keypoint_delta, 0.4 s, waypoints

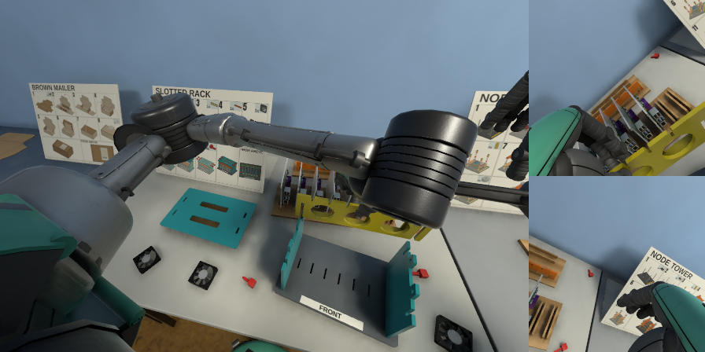R 311 175 225, 0 100 0, 46 0 89, 96, tips 15 -12 123, 21 106 124, 4 106 125, -13 107 122, -28 104 102. L 147 288 214, 1 100 8, -33 7 -94, 0, tips 16 -38 125, 24 -54 126, 6 -53 126, -10 -42 56, -22 -42 51. Base. Head 28 37. Camera 1288, -4 69 72, 100 6 0

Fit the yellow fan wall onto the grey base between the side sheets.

R500500500 L499507499502500503500501494t501486495i498507497m500508496r500500500l501501501 B500500500
